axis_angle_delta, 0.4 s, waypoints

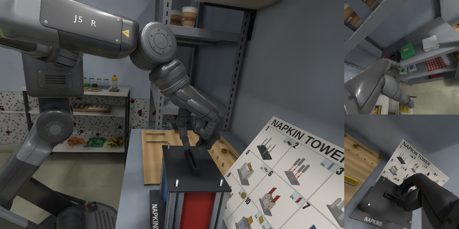R 271 -559 218, 1 1 -100, 91 -40 1, 14, tips 13 30 124, 24 59 125, 5 60 125, -10 43 56, -22 42 51. L 338 425 401, 0 0 -100, -100 0 0, 96, tips 15 12 123, 21 -106 124, 4 -106 125, -13 -107 122, -28 -104 102. Base. Camera 39 -859 399, 46 83 -30, 88 -46 9

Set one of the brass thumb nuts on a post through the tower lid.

right position: 5.1 6.2 -0.3; rotation: 0.62 0.28 0.73 0.1; gripper: 3.6; thumb: 0.1 -0.9 0.0; index: 0.0 1.3 0.0; middle: 0.1 1.3 0.0; ring: 0.0 -0.2 0.7; little: 0.0 -0.1 0.6
left position: 0.1 0.0 0.0; rotation: -0.01 1.00 -0.07 0.1
base: 0.0 0.0 0.0
